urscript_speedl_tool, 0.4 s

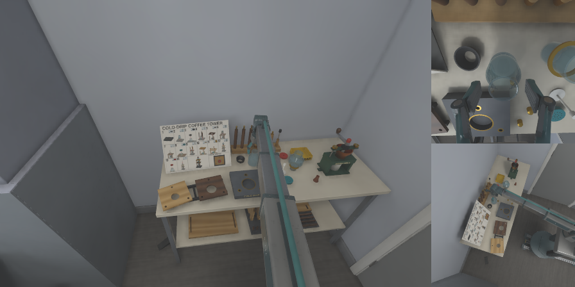R 249 816 903, 0 100 0, 99 0 11, 71. Camera 921, 0 64 77, 100 0 0

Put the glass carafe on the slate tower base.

speedl(in_tool([0.001, 0.000, 0.010, 0.00, 0.00, 0.00]), a=5)
rq_move(66)
